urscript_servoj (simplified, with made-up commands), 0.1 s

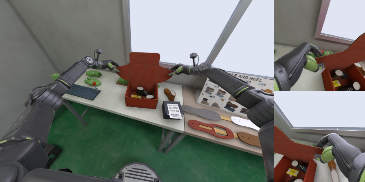R joints 82 36 -83 58 114 -33 27, 707 -150 229, 7 77 -64, 100 -9 0, 26, tips 15 27 124, 24 67 126, 6 67 125, -10 40 66, -22 39 59. L joints 70 40 -58 55 103 -47 20, 699 234 229, 9 -77 -63, -99 -11 0, 26, tips 15 -27 124, 24 -67 125, 6 -68 125, -10 -40 66, -21 -39 60. Torso joints 436. Base. Camera 106 12 607, 70 10 -70, 14 -99 0
right: servoj([1.4230, 0.6296, -1.4510, 1.0143, 1.9812, -0.5842, 0.4790])
right: rq_move(187)
right: set_thumb([0.015, 0.027, 0.124])
right: set_index([0.024, 0.067, 0.126])
right: set_middle([0.006, 0.067, 0.125])
right: set_ring([-0.010, 0.040, 0.066])
right: set_little([-0.022, 0.039, 0.059])
left: servoj([1.2252, 0.6994, -1.0068, 0.9588, 1.8011, -0.8120, 0.3508])
left: rq_move(187)
left: set_thumb([0.015, -0.027, 0.124])
left: set_index([0.024, -0.067, 0.125])
left: set_middle([0.006, -0.068, 0.125])
left: set_ring([-0.010, -0.040, 0.066])
left: set_little([-0.021, -0.039, 0.060])
set_torso([0.436])
set_base([0.000, 0.000, 0.0000])

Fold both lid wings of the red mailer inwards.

right: servoj([1.4243, 0.6307, -1.4524, 1.0168, 1.9799, -0.5833, 0.4817])
right: rq_move(192)
right: set_thumb([0.015, 0.028, 0.124])
right: set_index([0.024, 0.064, 0.126])
right: set_middle([0.006, 0.065, 0.125])
right: set_little([-0.022, 0.039, 0.060])
left: rq_move(192)
left: set_thumb([0.015, -0.029, 0.124])
left: set_index([0.024, -0.065, 0.125])
left: set_middle([0.006, -0.066, 0.125])
left: set_little([-0.021, -0.038, 0.059])
